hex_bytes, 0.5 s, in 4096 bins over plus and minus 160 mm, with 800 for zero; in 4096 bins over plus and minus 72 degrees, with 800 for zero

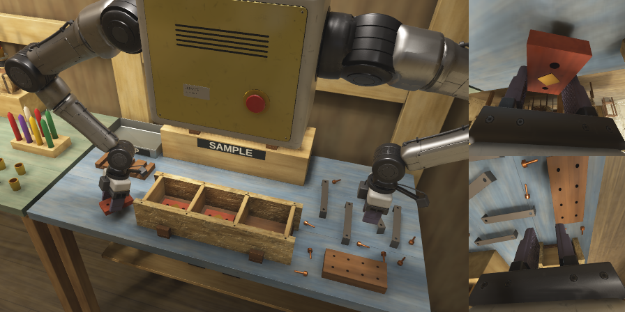R 377 700 688, 0 100 1, -29 1 -96, 27. L -371 833 853, -27 94 -21, 61 0 -79, 51. Base. Camera 888, 1 60 80, 100 -2 0

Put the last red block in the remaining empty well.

800800800800800800B6771D8F83307C8804757905800800800
